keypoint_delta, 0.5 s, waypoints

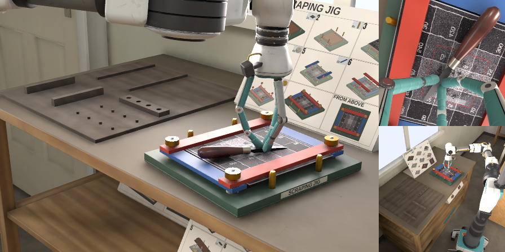R 144 456 1086, -3 100 0, -40 -1 92, 4, tips 0 -12 199, 2 4 198, -7 4 198. Base. Camera 508, 0 36 93, 100 0 0

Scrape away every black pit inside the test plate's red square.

R498503504498500503502500495t500506499i495494498m505498499 B500500499
